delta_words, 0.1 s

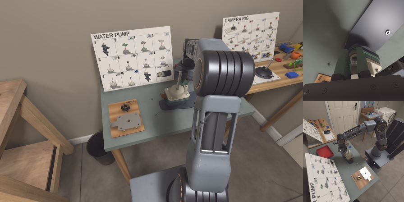R 165 494 558, -2 100 -3, 84 1 -55, 15. Base. Head -14 49. Camera 590, 0 75 66, 100 0 0

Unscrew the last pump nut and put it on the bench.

R right 5 near 5 cw 27 tipright 1
